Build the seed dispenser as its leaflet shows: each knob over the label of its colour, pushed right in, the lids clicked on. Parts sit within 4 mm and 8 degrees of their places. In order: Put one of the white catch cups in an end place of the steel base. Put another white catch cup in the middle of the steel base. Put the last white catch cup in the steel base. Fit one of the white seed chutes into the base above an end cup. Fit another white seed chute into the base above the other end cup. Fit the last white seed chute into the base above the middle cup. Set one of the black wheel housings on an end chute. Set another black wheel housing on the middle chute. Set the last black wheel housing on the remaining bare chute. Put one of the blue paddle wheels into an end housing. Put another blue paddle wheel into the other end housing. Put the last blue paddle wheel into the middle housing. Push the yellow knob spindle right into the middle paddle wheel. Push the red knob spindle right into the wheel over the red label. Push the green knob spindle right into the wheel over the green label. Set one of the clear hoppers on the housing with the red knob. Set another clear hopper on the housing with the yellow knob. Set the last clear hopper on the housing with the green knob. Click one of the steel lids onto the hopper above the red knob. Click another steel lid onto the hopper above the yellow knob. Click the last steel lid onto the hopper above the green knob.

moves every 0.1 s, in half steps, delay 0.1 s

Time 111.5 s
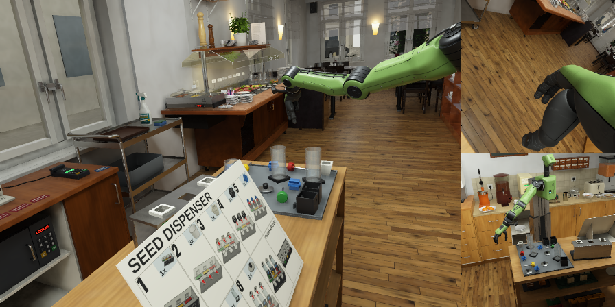C518 R569584614515599500505499600062t515508624i524585625m506585625r490540566e612540535

R497498497 B500500458
B500500466
B500500475
R498500499 B500500484
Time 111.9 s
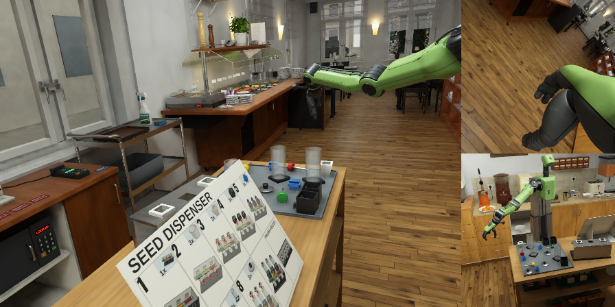C518 R596584625514599498519499598062t515508624i524585625m506585625r490540566e629540541

R495500498
hold
hold
hold
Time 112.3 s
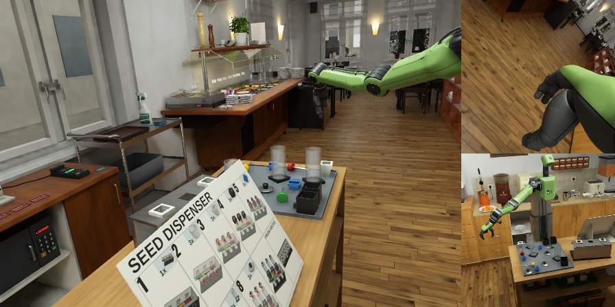C518 R599584626514599498520499598062t515508624i524585625m506585625r490540566e630540542

R502500501500500500500
hold
hold
hold
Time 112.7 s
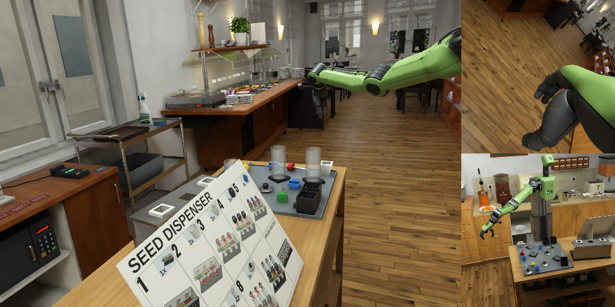C518 R599584626514599498520499598062t515508624i524585625m506585625r490540566e630540542

R490506478502502496500t500499500i500501500m500501500
R481512456502506495500
R470518427505508494500
R468520406511506496500
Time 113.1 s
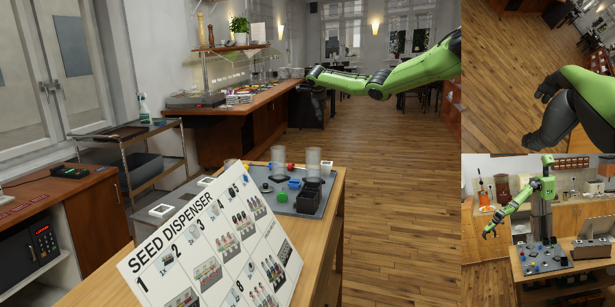C518 R596585620516599499523497597063t515508624i524586625m506586625r490540566e631544540

R468524388514504498500
R474524380514502504500
R478524375513500510500
R481524373511498514500
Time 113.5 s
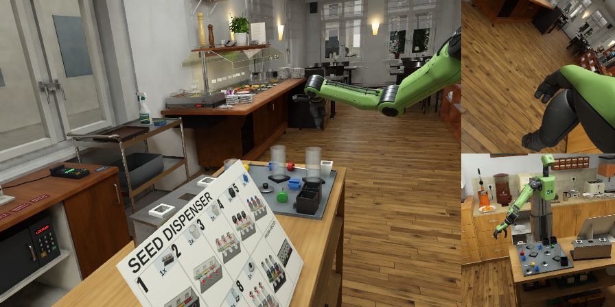C518 R590590598516598509525487596063t515507624i524586625m506586625r490540566e640558536

R487520371507496519500
R490518372505496522500
R494516383501496522500
R497512397498496523500
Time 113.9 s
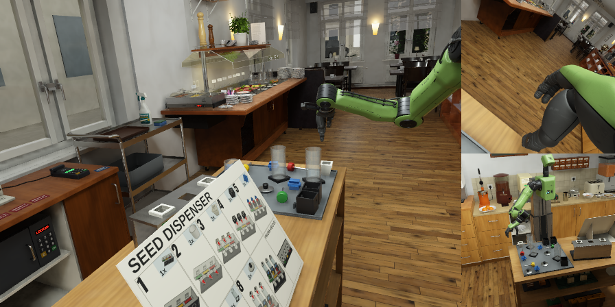C518 R587594572502599516524484596063t515507624i524586625m506586625r490540566e651568530

R496508417495498520500
R497506439495500515500
R496504465
R497502488498500504500
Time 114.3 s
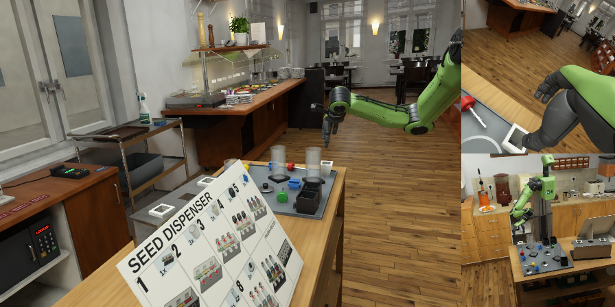C518 R587596556489598514525489596063t515507624i524586625m506586625r490540566e657574525

hold
R498500499
R500502500498500499500
R499520502495504496500
R499542506490508493500
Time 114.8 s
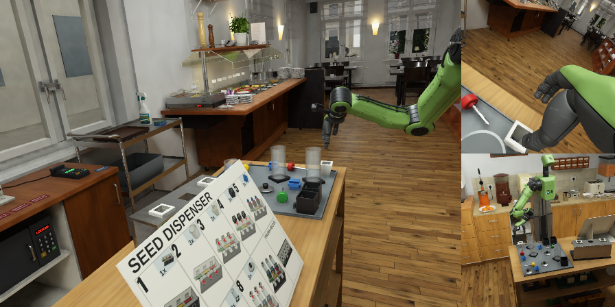C518 R587596555489598513525490596063t515507624i524586625m506586625r490540566e657574525

R499564506484512491500
R500574504483514490500
R500568500484512491500
R502556496489508495500
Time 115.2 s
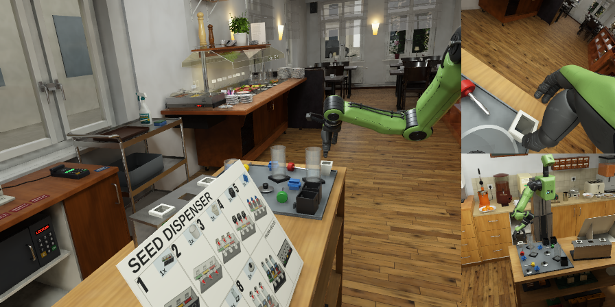C518 R587608556495600504532498595063t515507624i524586625m506586625r490540566e653578520

R502542496495504498500
R503530499
R502514501500500500500
R500504500500500500500
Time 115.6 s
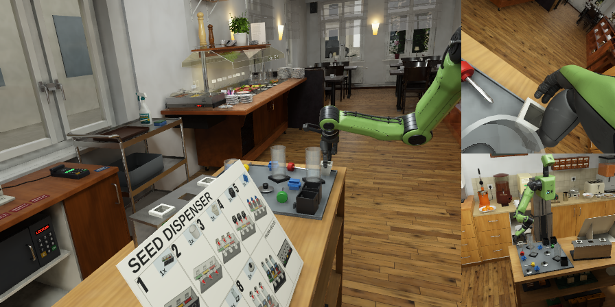C518 R587618556498600498536502593063t515507624i524586625m506586625r490540566e651580517

hold
hold
Rt500504500i500495500m500496500
Rt500505500i500494500m500495500
Rt500505500m500495500
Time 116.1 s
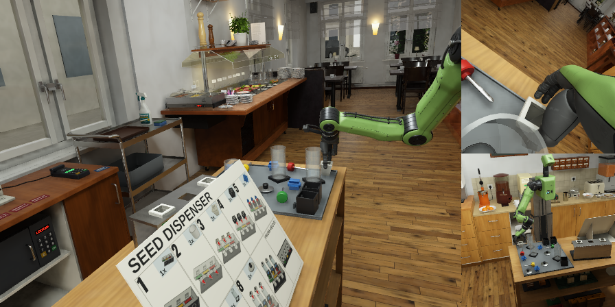C518 R587618556498600498536502593059t515509624i524583625m506584625r490540566e651580517

Rt500505500i500495500m500495500
Rt500504500i500495500m500495500
Rt500504500i500495500m500495500
Rt500504500i500495500m500495500
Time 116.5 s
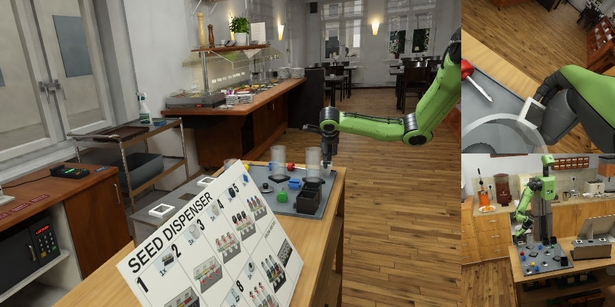C518 R587618556498600498536502593047t515515624i524577625m506577625r490540566e651580517

Rt500499500i500495500m500495500
Rt501504500i500499500m500498499
Rt501512498i499497499m500497498r500501498
Rt501519497i499495499m500495498r500500497
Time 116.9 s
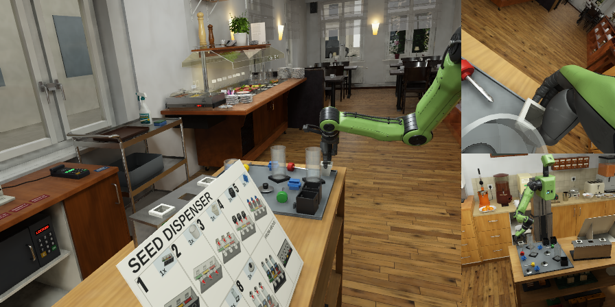C518 R587618556498600498536502593045t515515624i524575625m506575625r490540565e651580517

Rt501518497i499493499m500493498r500500497
R500498500t501517497i499490499m500490498r500500497
R501486498r500500497
R499470497503500499500r500500497
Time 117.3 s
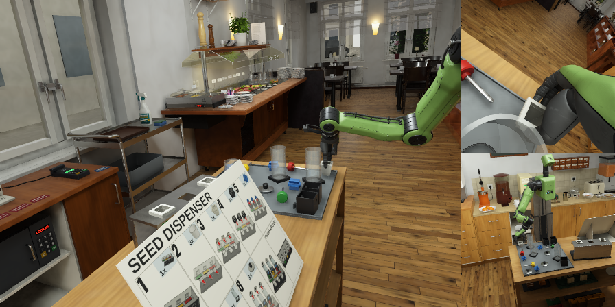C518 R587617556498600499536502593043t515517624i523575626m507575625r490540561e651580518

R501448498508496502500r500501497
R500430500513492506500
R497424501516488509500r500501497
R491426505516486509500
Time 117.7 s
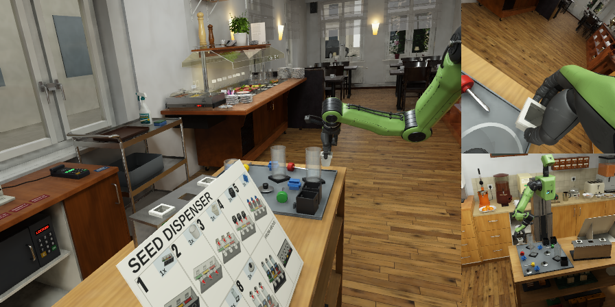C518 R587606556495600505532497595043t515517624i523575626m507575625r490541558e652578520

R477436516513484506500
R460442530508484502500t501518497r500501499
R442446544502484496500
R431444554498482495500
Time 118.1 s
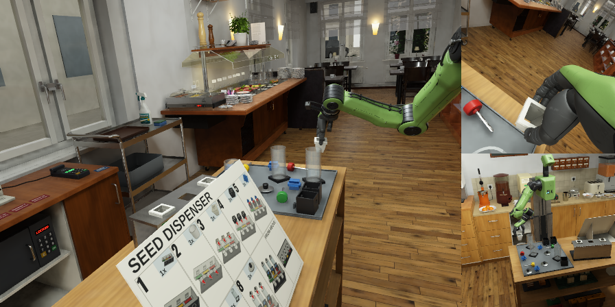C518 R579592562492599511520491598043t515517624i523575626m507575625r490542556e648573526

R430446556496482494500
R436452552494484495500
R450462543495486496500
R462472531497488497500
